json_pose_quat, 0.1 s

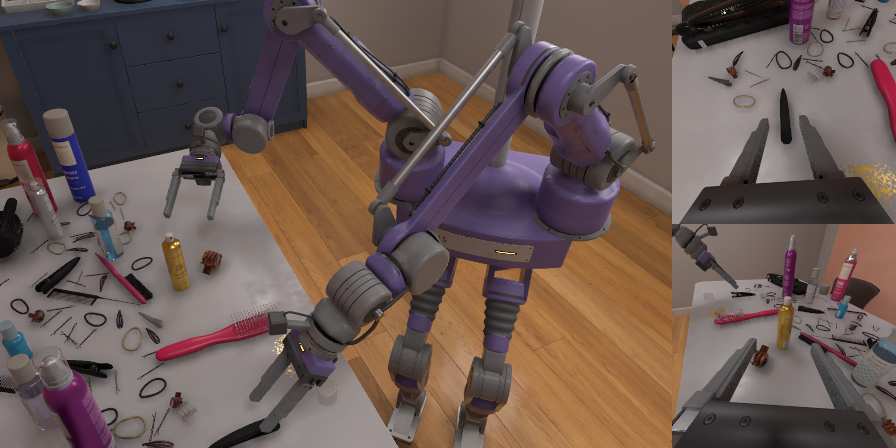R 226 -575 105, 91 25 -34, 26 -97 0, 80. L 563 -247 58, 44 -47 -76, -73 -68 0, 44. Camera 951 10 767, -74 -27 -62, -34 94 0
{"right": {"position": [0.226, -0.575, 0.105], "rotation": [0.075, -0.810, -0.109, -0.571], "gripper": 0.080}, "left": {"position": [0.563, -0.247, 0.058], "rotation": [0.136, 0.861, -0.374, 0.316], "gripper": 0.044}}

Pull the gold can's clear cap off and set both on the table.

{"right": {"position": [0.226, -0.575, 0.104]}, "left": {"position": [0.573, -0.257, 0.031]}}
